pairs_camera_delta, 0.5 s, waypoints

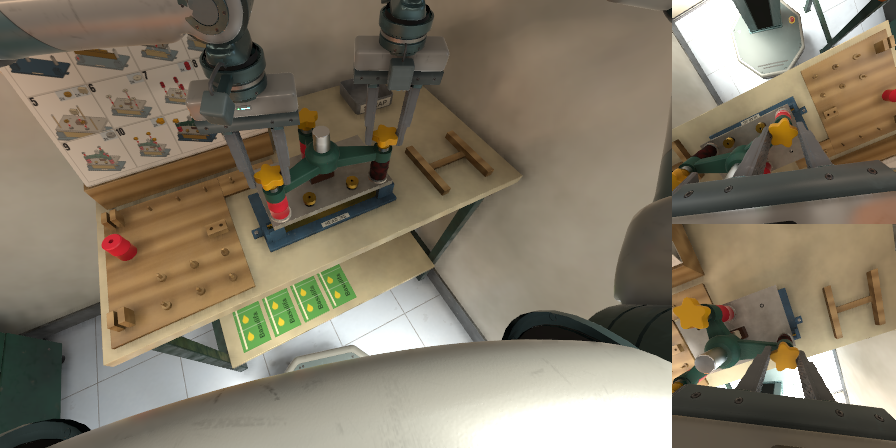R 92 -166 529, 0 52 85, 100 2 -1, 47. L -115 -80 476, 0 52 85, -99 13 -8, 47. Base. Camera 549, 0 -53 -85

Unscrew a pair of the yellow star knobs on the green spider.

R: position x=+0 y=+1 z=-1 rotation rx=+0.0 ry=-39.1 rz=-63.2 grip=-10 | L: position x=+2 y=+1 z=-1 rotation rx=-0.2 ry=-38.7 rz=-63.6 grip=-10 | base forward=+0 left=+0 turn_left=+0.0
